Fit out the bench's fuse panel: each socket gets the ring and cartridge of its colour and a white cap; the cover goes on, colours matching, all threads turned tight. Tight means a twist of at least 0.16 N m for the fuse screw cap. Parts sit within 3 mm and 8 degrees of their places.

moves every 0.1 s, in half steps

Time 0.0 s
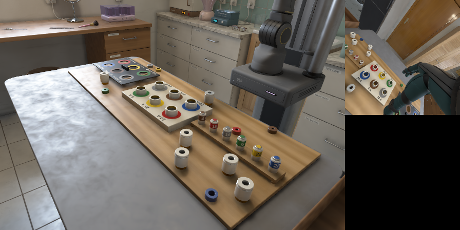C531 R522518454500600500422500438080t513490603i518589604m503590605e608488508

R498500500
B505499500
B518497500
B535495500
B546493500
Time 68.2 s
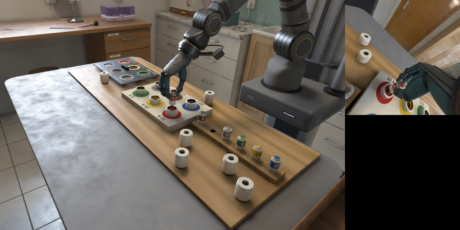C531 R503578406500600500413500451014t513525604i521552605m506553605e584493456

R500502500t503521492i497489496m499489495
R500504500502500502500
R500508500
R500512500
R498514500500500500500
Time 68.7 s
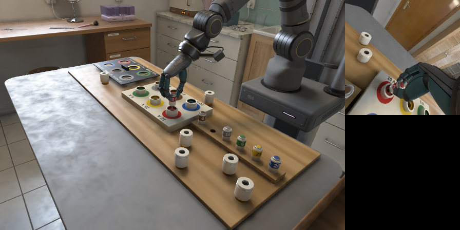C531 R503579406499600501413500451014t514525604i520552605m505552605e584494455

R498514500
R498514500
R500514500
R500514500
R500514500
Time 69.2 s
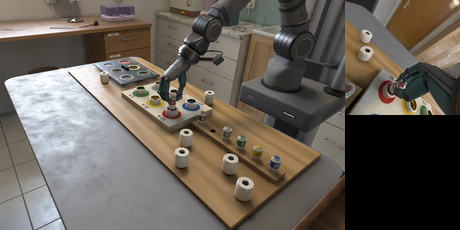C531 R503582406499600501413500451014t514525604i520552605m505552605e583494455

R500518502
R500520502
R500524502
R500524500
R500526502
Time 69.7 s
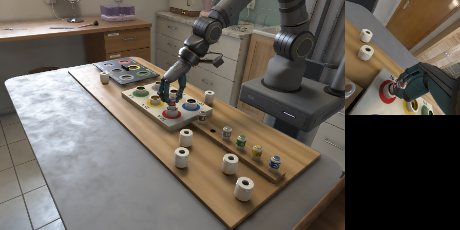C531 R503583406499600500413499451014t514525604i520552605m505552604e582495454

R500530502t501521492m500491496
hold
hold
hold
hold
R500510502t501516495i499492498m500493498
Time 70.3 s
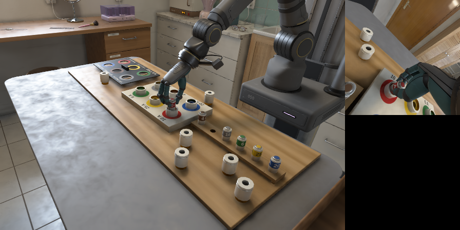C531 R503585406499600500413499451014t513525604i520552605m505552604e581495454

R500502502t500506498i500497499m500497499
R500498502t500499500i500501500m500501500
Rt500499500m500501500
Rt500498500i499502500m500502500
Rt500498500i499502500m500502500
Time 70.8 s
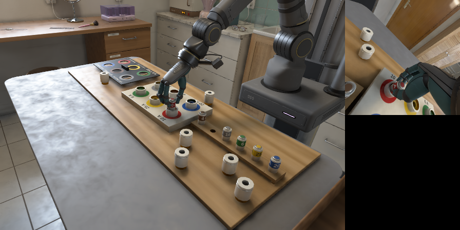C531 R503584406500600501413500451019t514523604i520554605m505554604e582495454

Rt500495500i500506500m500506500
Ri500506500m500506500
Rm500504501
Rt499498501
hold
R500498500
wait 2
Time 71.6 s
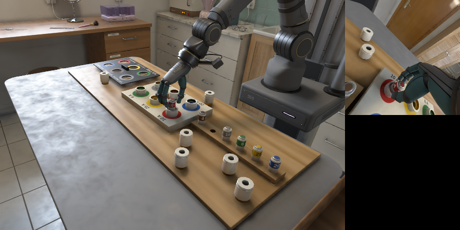C531 R503584406500600501413500451030t513518605i520561605m505560605e582495454

hold
R500484500t500499500i500501500m500502500
R502466496498500500500
R520448482
R545442463
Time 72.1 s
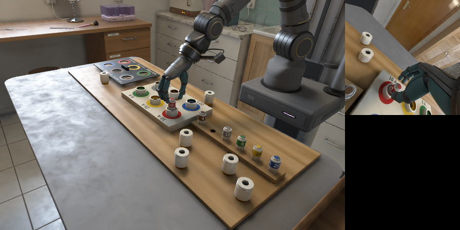C531 R505579405499600500413500451032t513517605i520562605m505562605e584494455

R577452437500498498500
R599470418500496498500
R613486408
R619496402500496500500
R622498401500496500500
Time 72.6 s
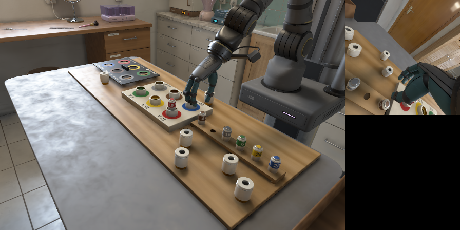C531 R524575389500600500414500449032t513517605i520562605m505562605e594491453

R619500402
R617502406500496500500
R608506411
R586516430
R556524453
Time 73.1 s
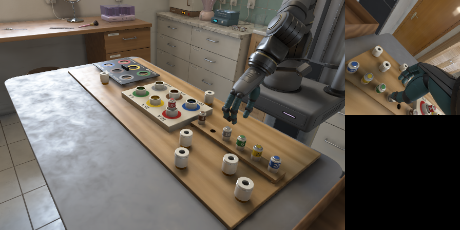C531 R544576372500600501415500447032t513517605i520562605m505562605e598491449

R529524476
hold
hold
R500502500
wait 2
R498510500t500501500i500499500m500499500
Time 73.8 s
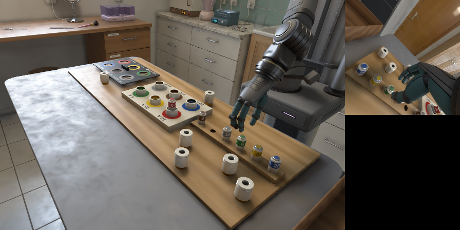C531 R547578370500600500415500447032t513517605i520562605m505562605e598491446

R496520499
R496534499
R496544499
R496548499
R498546500t500504500i500497500m500497500
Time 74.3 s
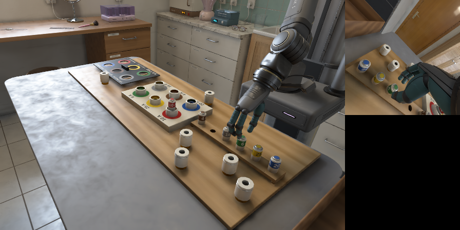C531 R547584370500600500415500447030t513518605i520561605m505561605e597493443

R498534500t500506500i500495500m500495500
R498524500t500506500m500495500
Rt500506500i500495500m500495500
R498506502t500506500i500495500m500495500
Rt500506500i500495500m500495500
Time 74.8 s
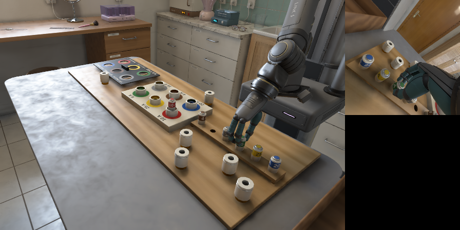C531 R547589369500600500415500447017t513525605i520555606m505555606e596494440

Rt500505498i500498499m500498499
Rt501512495i499495498m500495497
Rt502520492i499492497m500492496
Rt502521492i499491497m500490496
Ri499490497
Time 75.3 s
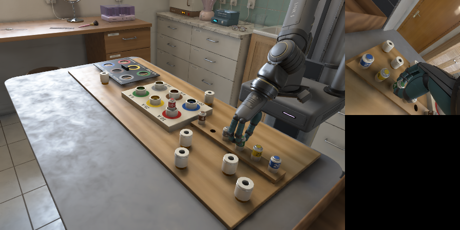C531 R547589370500600500415500447014t513527604i520554605m505554605e596494440

R500496500
R500478500
R496456503i498491497
R477426521500504500500
R454406545500510500500
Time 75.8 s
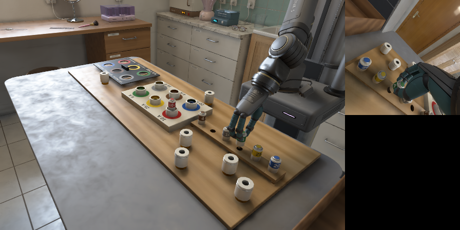C531 R546584370500600500415500448014t513527604i521553605m506554605e597493443

R426406571500514500500
R405420595500516498500
R389442609500516498500
R382460618500516500500
R378474621500516500500
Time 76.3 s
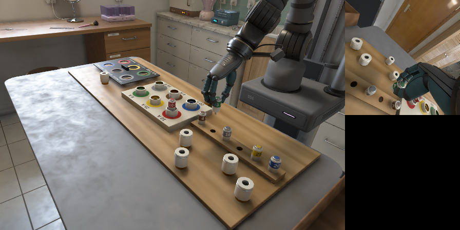C531 R529570387500600500410500456014t513527604i520553605m506554605e598490454

R375482623500516500500
R375488623500516500500
R375492623500516502500
R375494625500516502500
R375496625500516502500
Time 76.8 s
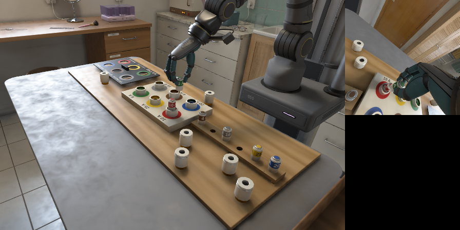C531 R506568410500600500406500466014t513527604i520553605m506554605e593490456

R375500625500516500500
R377510623502516500500
R382528616502516500500
R394546605502516502500e417538520
R421558579500514502500e431536517
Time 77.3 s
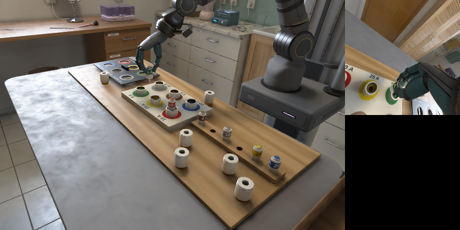C531 R483570433501600500403501476014t513527604i520553605m506554605e579496458

R451560550
R477544523
R493526509500502500500
hold
hold
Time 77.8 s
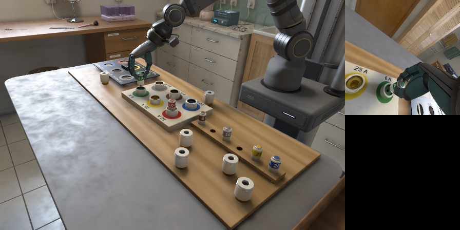C531 R477578439500600500402500480014t513527604i520553605m506554605e572499460

hold
Rt502519494m499490496
Rt502520492i498490496m499489495
R498502498t503521492i498489496
R499504496502500500500
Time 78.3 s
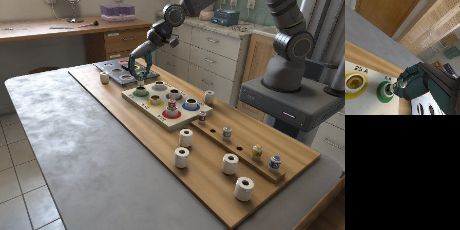C531 R477579439500600500402500480014t513527604i520553605m505554605e572499459

R499508496
R500512498t502521492
R500514500
R500516502
R500514502
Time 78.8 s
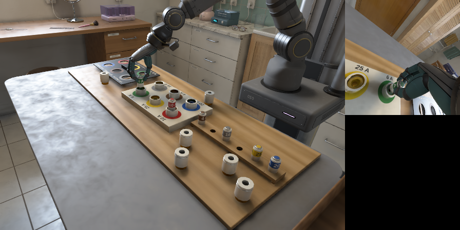C531 R477581439500600501402500480014t514527604i520553605m505554605e571500459

R500514500
R500514500
R500514500
R500516500
R500520500
